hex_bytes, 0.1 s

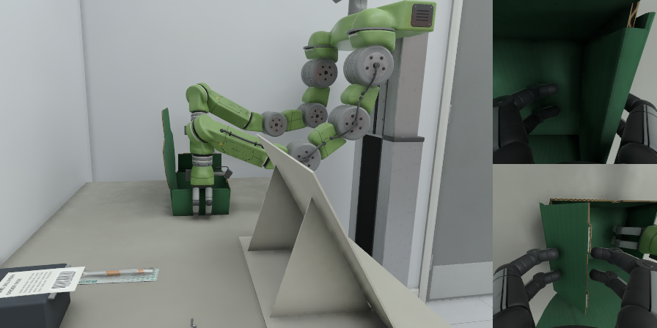R -162 250 1254, 4 94 -33, 12 -34 -93, 42, tips 18 -29 130, 18 29 131, -18 29 131, -18 -30 131. L -129 363 1042, -1 100 -2, 14 -2 -99, 44, tips 18 30 130, 18 -30 130, -18 -30 130, -18 30 131. Base. Camera 364, 0 20 98, 100 -1 0

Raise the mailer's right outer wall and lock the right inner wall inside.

7FE7987537E48037FEAA2800800800800800800800800800800800800800800800800800800862800800800800800800800800800800800800800800800
